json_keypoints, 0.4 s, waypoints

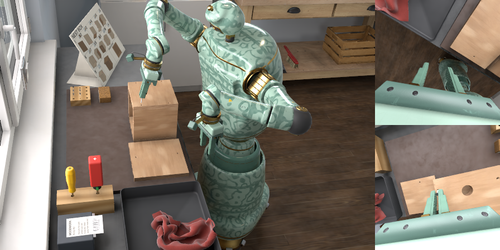R 528 28 254, 27 -6 -96, -29 -96 -2, 6. L 419 344 186, 0 0 -100, 0 -100 0, 44. Base. Camera 1152 1381 1215, -42 -68 -59, -87 49 6
{"right": {"points": [495.3, 34.9, 369.6, 531.3, 40.7, 254.6, 523.8, 15.4, 254.0]}, "left": {"points": [418.8, 343.7, 306.5, 418.9, 311.7, 186.5, 419.0, 375.6, 186.5]}, "base": [0.0, 0.0, 0.000]}

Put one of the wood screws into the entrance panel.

{"right": {"points": [502.9, 36.2, 360.5, 533.9, 38.6, 244.1, 527.8, 19.3, 243.9]}, "left": {"points": [418.9, 343.6, 306.3, 419.0, 311.6, 186.3, 419.1, 375.5, 186.3]}}
